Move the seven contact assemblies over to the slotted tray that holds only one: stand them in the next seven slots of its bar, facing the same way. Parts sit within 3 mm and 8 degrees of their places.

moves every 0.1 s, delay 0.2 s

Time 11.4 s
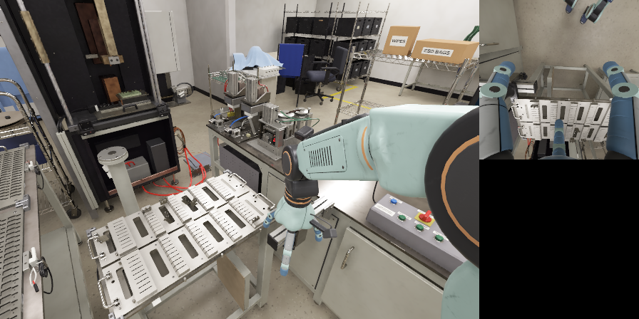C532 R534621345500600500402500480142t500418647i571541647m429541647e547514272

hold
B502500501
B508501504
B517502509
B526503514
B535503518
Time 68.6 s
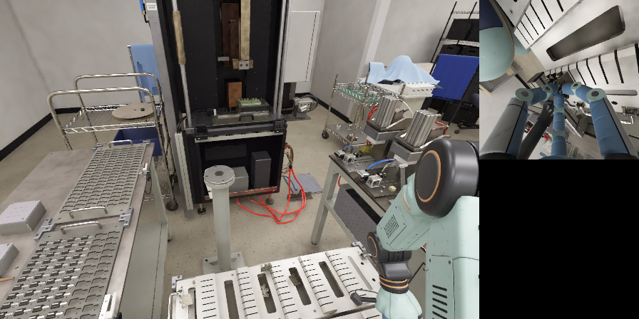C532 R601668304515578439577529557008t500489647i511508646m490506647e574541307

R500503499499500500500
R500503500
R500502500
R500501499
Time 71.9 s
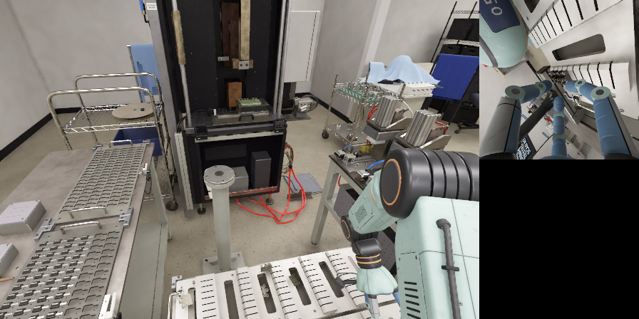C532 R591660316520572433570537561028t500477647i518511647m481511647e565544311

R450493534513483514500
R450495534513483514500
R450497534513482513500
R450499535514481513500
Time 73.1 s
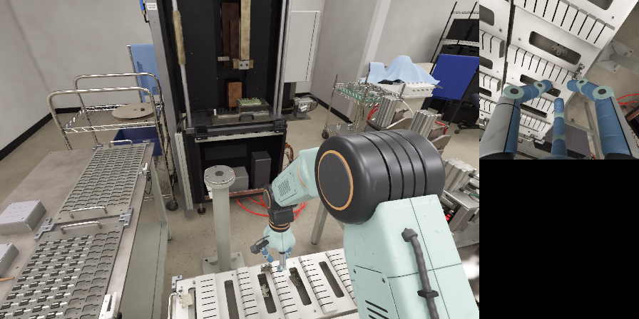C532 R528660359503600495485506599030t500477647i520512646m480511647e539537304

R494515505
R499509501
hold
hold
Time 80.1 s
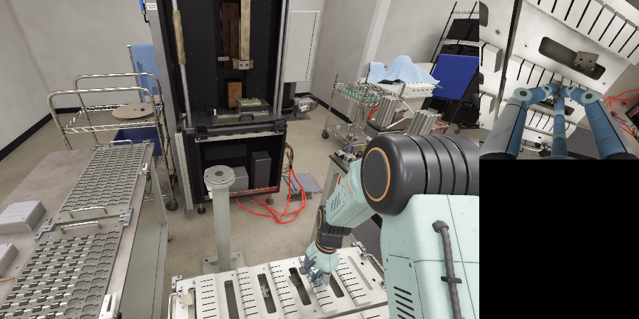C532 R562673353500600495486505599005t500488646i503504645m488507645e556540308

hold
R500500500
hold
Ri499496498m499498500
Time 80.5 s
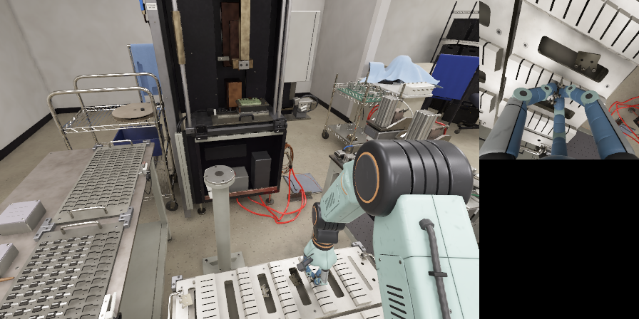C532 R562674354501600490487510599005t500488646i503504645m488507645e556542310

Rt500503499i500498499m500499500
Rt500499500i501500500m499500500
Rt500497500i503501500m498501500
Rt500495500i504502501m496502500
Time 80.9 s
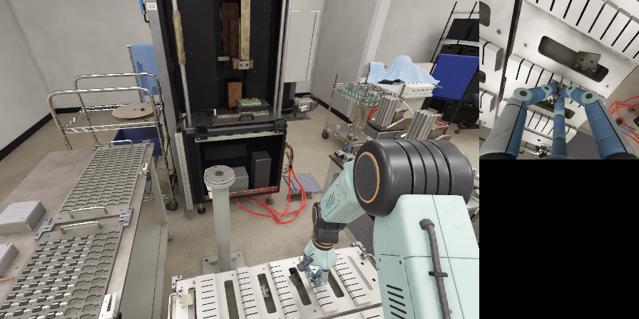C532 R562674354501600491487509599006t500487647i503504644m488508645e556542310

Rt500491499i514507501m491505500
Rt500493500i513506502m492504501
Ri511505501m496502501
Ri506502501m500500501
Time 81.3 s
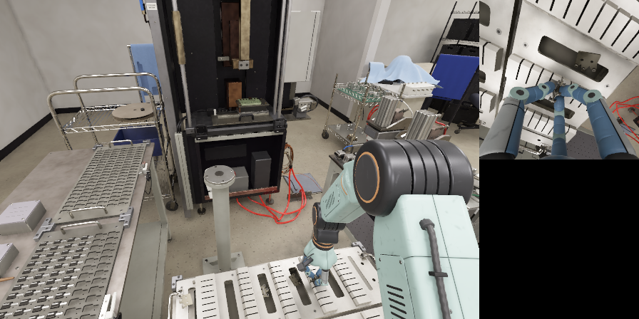C532 R562674354501600491487509599019t500481646i510508645m483510645e556542310

R500498500
R500495500
R500492500
R500489500
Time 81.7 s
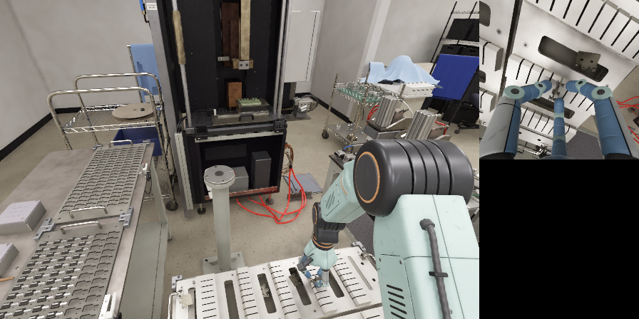C532 R562673354501600491487509599028t500478647i518511646m481511646e556541309

R500487500498501500500
R500487500497504499500t500503500i499499500m502499500
R500490502493510498500t500505500i497498500m504498500
R499494505487517496500t500505500
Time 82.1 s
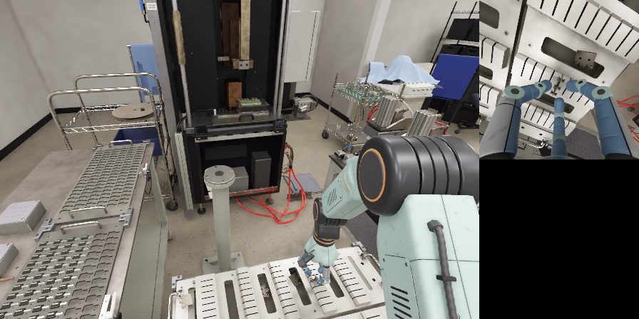C532 R562668354501599489488511599028t500478647i518511646m481511646e556539307

R499498506483523492500t500504500i496498500m504497500
R498499507481526488500t500504498i496498498m504497498
R498500506481527485500t500501500i499500500m501499500
R499501506482526482500i500499500
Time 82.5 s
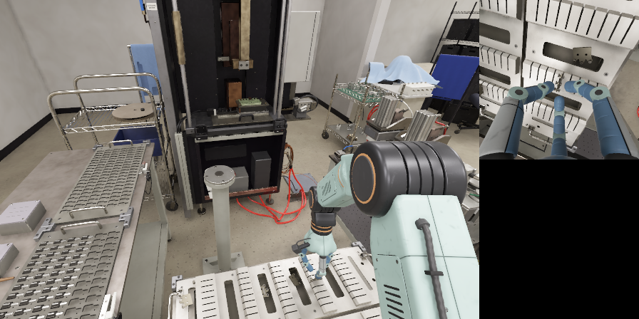C532 R562666355505594465523533592017t500484646i514509646m485508646e555548314

R499501505483523481500m500500501
R499502504485521481500i500500501
R499503504488517483500
R499504503491513485500
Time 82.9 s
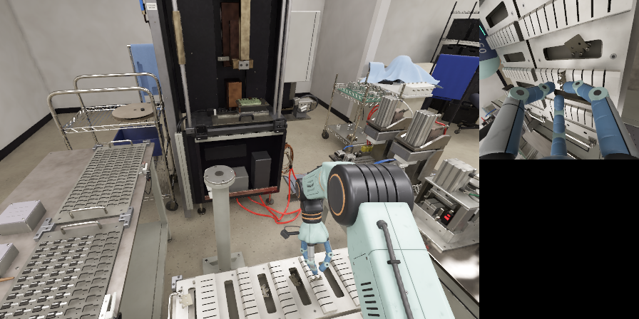C532 R561665357511581443559541570017t500484647i514508646m486508647e553566324

R499506501494508490500
R500509500497504495500
R500507500
R500503500
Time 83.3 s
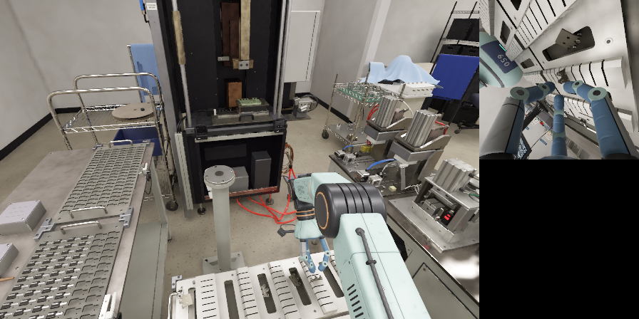C532 R561667357515571432577535554016t500484647i514508647m486508647e552576328

hold
hold
R500503496502499500500
R501505493504499501500
R501506491504500501500
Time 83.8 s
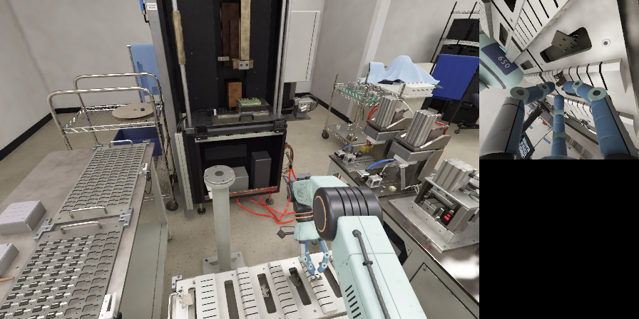C532 R561668357515571432577535553016t500484647i514508647m486508647e552576328

R502507492503500501500
R501506494
R501504496
R500502498
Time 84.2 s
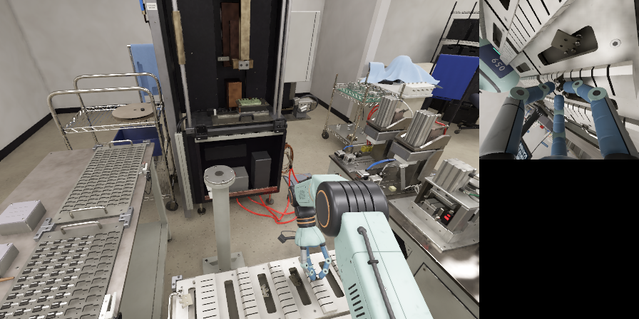C532 R562671354515575435576533556016t500484647i514508647m486508647e552572326

Rm500501500
R500501500t500505500i496497500m504498500
hold
Rt500505500i496497500
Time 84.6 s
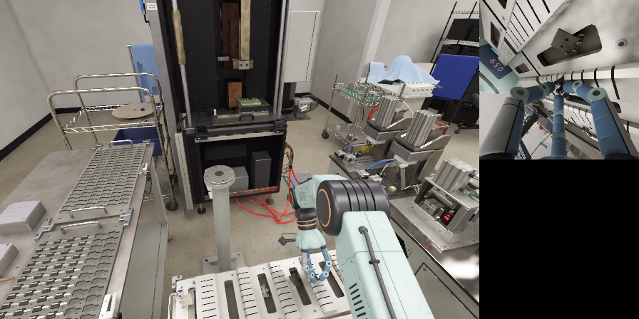C532 R562672353515575435576533556015t500485647i513508647m486507646e552571326

Rt500506500i500500499m505499500
Rt500506500i500500499m501501500
Rt500503498i494497497m504499498
Rt500505496i489494495m508496495
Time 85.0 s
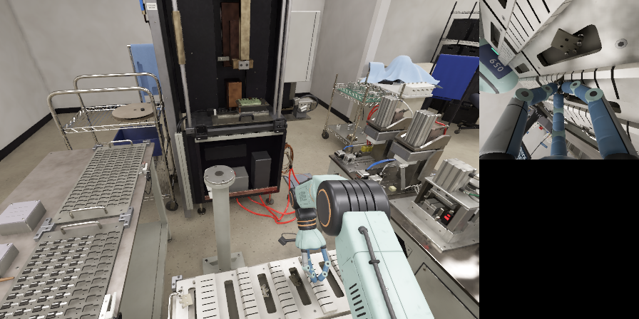C532 R562672353514575435576533555009t500490648i513507647m489506647e552572326

hold
Ri491495496m507496496
R500499500t500504498i493496497m505497497
R500496500t500503498i493497497m505498498
R500492500m504498498
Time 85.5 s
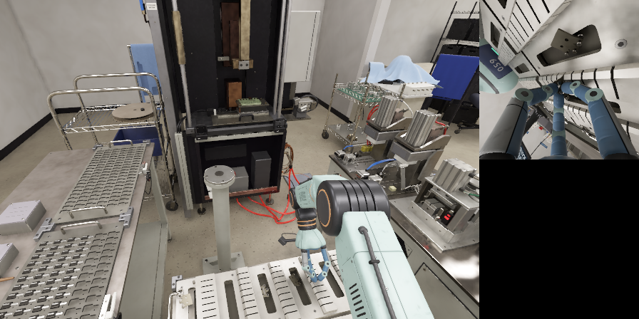C532 R562672353514575435576533556007t500490646i511506647m490505646e552571326

R500490500
R500490500t500503499
R500491500
R500494500
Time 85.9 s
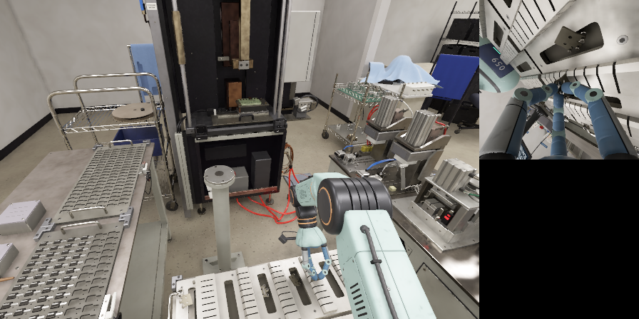C532 R562669353515575435576533556007t500489646i511507647m490504646e552569325

hold
hold
hold
R504494495
R510488488501500500500
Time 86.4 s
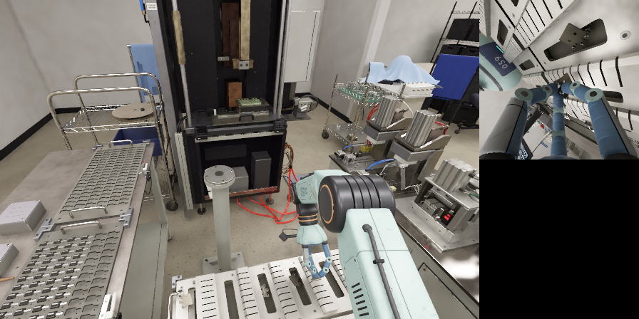C532 R562667353515575435576533556008t500489646i511507647m490504646e552568325

R519486478503501501500
R527487468503501501500
R534489459504500501500
R539490453504500502500t500504498i493495496m506499497
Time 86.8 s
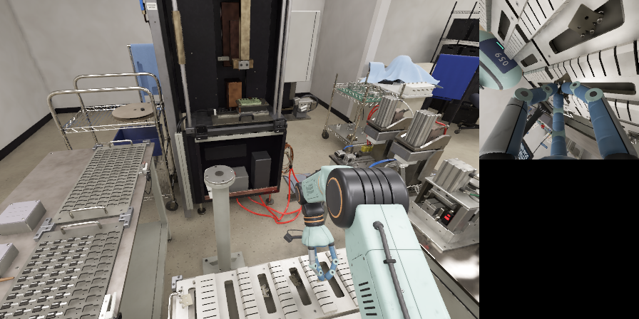C532 R570662344513577438576532556008t500489646i511507647m490504646e557556319

R542493450504500502500t500505498i492495496m507498497
R542496450505499502500
R539500453505499502500
R534504458504499502500
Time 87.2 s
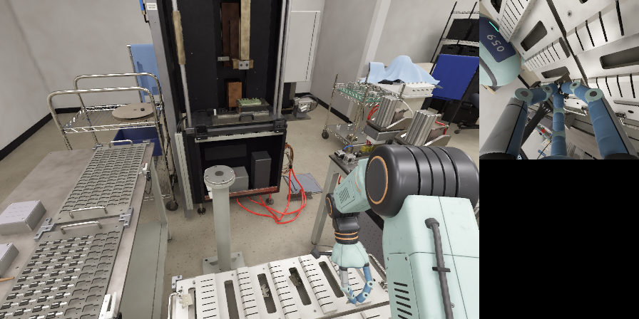C532 R588659323511582444575530558007t500489646i511506647m490505646e566540307

R526510469502499501500
R518515479501499501500
R509517489
R503514496t500504498i493495496m505498497
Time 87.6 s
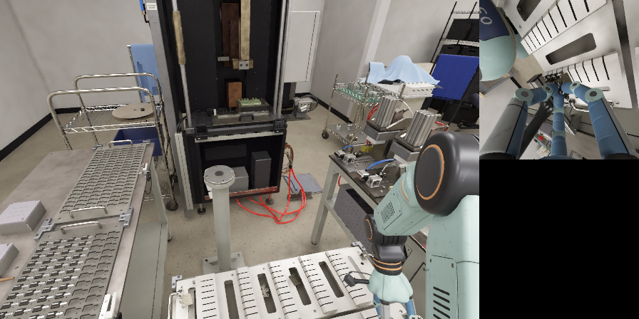C532 R599663309509584447574530560007t500489647i511506647m490505646e573537303

R500508499t500503498i493496496m504498498
hold
hold
R500500500m504499498
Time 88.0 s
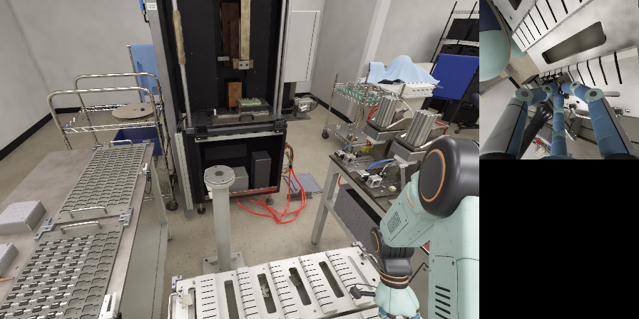C532 R600667308509584447574530561007t500489646i511506647m490505646e575539304

R500501500501500500500
R500502500501500499500
R500504500501500498500
R500505500501500499500
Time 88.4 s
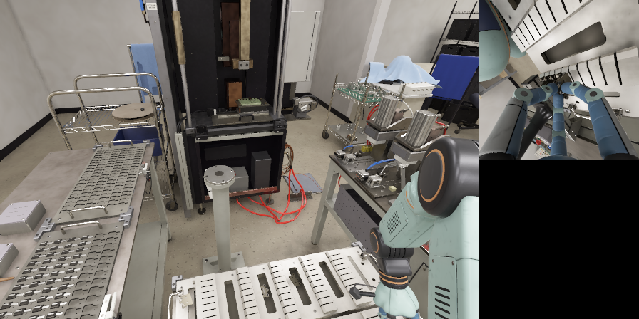C532 R600668308510585448574529561007t500489646i511506647m490505646e575539304

R500504500
hold
R500501499
R500501499498500500500
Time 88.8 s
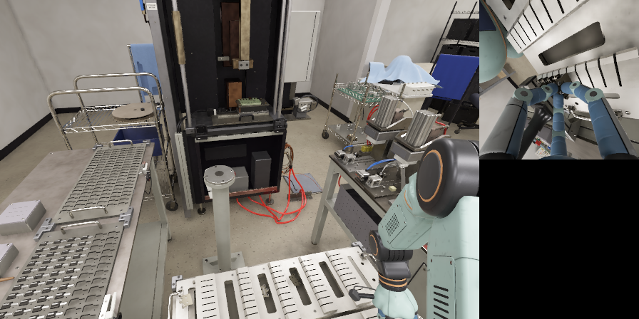C532 R600669308510585449574528561007t500489646i511506647m490504646e575540305

R500501500496500499500
R499502503492500498500
R499502505488500497500
R499503505489500498500m506499498
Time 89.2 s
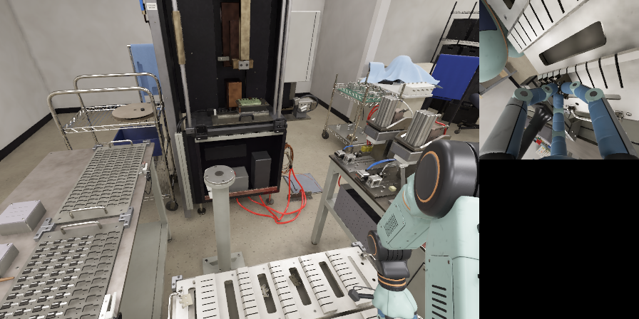C532 R600669308512582443575530559008t500489646i511506647m490505646e574543308

R499505504493500499500
R500506502496500499500
R500506500
R500505500
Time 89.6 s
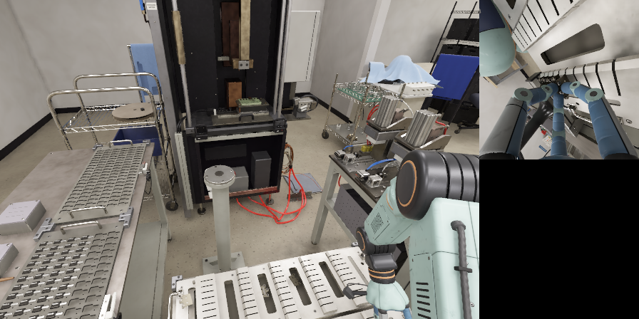C532 R600671310513574434575535555007t500489646i511506647m490505646e574550313

R500503500501500500500
R500501500
hold
hold
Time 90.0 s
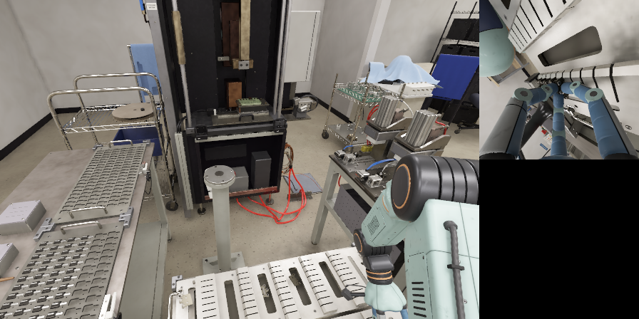C532 R600672310514574434576535555007t500489646i511506647m490505646e574550313

Rt500503499i495497498m504499498
Rt500501499i498499499m502500499
Rt500499500i501500500m499500500
Rt500497500i502501500m497502500
Rt500495500i504502500m496503500
hold
Rm497502500
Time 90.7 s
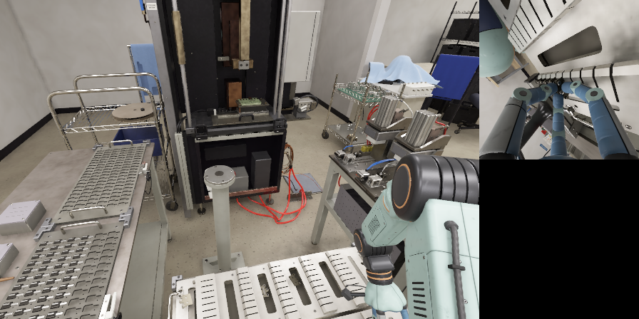C532 R600672310514574434576535555011t500487646i513507647m489505646e574550313

Ri504503500
Rm498501500
R500497503i505503501m499501501
R499493506
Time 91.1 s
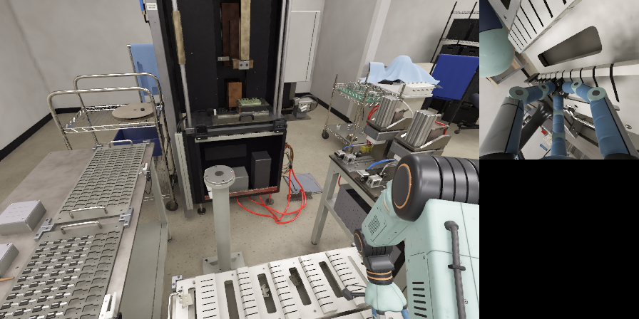C532 R600672310514574434576535555016t500484646i513507646m486507646e574550313

R498487508i502501501
R497481509500499501500t500495500i502502500m497503500
R485478509501492505500t500490501i506504500m493505500
R470478509502483510500i506503500m493505500
